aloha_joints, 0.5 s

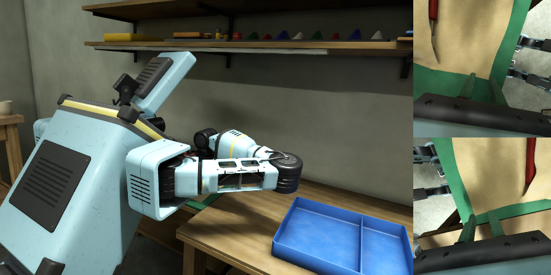R joints 129 56 -82 142 97 -92 -4, 353 -196 47, 5 5 -100, 100 2 5, 28. L joints 127 23 -81 129 93 -94 16, 354 43 48, 4 -5 -100, -100 1 -5, 31. Torso joints 272. Base. Camera -428 -712 513, 81 53 -27, 56 -83 5
[2.209, 0.401, -1.421, 2.256, 1.629, -1.642, 0.271, 0.28, 2.243, 0.974, -1.435, 2.483, 1.686, -1.602, -0.072, 0.26, 0.272, 0.000, 0.000, 0.000]

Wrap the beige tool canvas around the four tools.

[2.164, 0.416, -1.459, 2.299, 1.572, -1.619, 0.285, 0.28, 2.215, 0.976, -1.451, 2.509, 1.660, -1.591, -0.059, 0.26, 0.272, 0.000, 0.000, 0.000]
